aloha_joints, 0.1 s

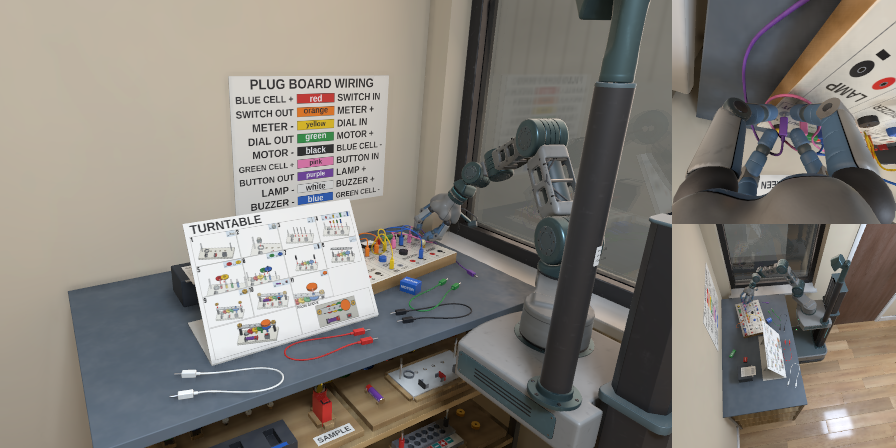R joints 56 -36 30 99 -31 24 -83, 665 -153 64, 48 33 -81, 3 92 39, 31, tips 0 -24 158, 24 0 158, 0 25 158, -26 0 157. Torso joints 555. Base. Camera -468 866 610, 81 -49 -33, -51 -86 2
[0.982, -0.630, 0.530, 1.733, -0.548, 0.425, -1.443, 0.19, 0.000, -0.024, 0.158, 0.024, 0.000, 0.158, 0.000, 0.025, 0.158, -0.026, 0.000, 0.157, 0.555, 0.000, 0.000, 0.000]

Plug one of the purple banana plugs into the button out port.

[0.924, -0.609, 0.518, 1.690, -0.484, 0.527, -1.333, 0.19, 0.000, -0.024, 0.158, 0.025, 0.000, 0.158, 0.000, 0.025, 0.158, -0.026, 0.000, 0.158, 0.555, 0.000, 0.000, 0.000]
